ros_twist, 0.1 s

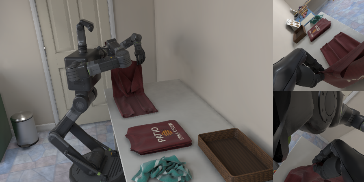R 141 224 1085, 2 -5 -100, -34 94 -6, 0, tips 14 37 124, 23 50 126, 2 49 126, -12 47 121, -27 88 110. L 350 301 1085, 2 -5 -100, -35 94 -6, 0, tips 15 -37 125, 23 -51 126, 4 -52 126, -12 -47 122, -27 -49 109. Base. Camera 720 -1705 1667, -18 91 -38, 98 17 -7

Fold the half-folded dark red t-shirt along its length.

right_twist: {linear: {x: 0.042, y: -0.075, z: 0.068}, angular: {x: 0.17, y: 0.06, z: 0.02}}
right_gripper: {position: 0.000}
right_thumb: {thumb_x: 0.000, thumb_y: 0.000, thumb_z: 0.000}
right_index: {index_x: 0.000, index_y: 0.000, index_z: 0.000}
right_middle: {middle_x: 0.000, middle_y: 0.000, middle_z: 0.000}
right_ring: {ring_x: 0.000, ring_y: 0.000, ring_z: 0.000}
right_little: {little_x: 0.000, little_y: 0.000, little_z: 0.000}
left_twist: {linear: {x: 0.045, y: -0.071, z: 0.066}, angular: {x: 0.18, y: 0.06, z: 0.04}}
left_gripper: {position: 0.000}
left_thumb: {thumb_x: 0.000, thumb_y: 0.000, thumb_z: 0.000}
left_index: {index_x: 0.000, index_y: 0.000, index_z: 0.000}
left_middle: {middle_x: 0.000, middle_y: 0.000, middle_z: 0.000}
left_ring: {ring_x: 0.000, ring_y: 0.000, ring_z: 0.000}
left_little: {little_x: 0.000, little_y: 0.000, little_z: 0.000}
cmd_vel: {linear: {x: 0.000, y: 0.000}, angular: {z: 0.00}}
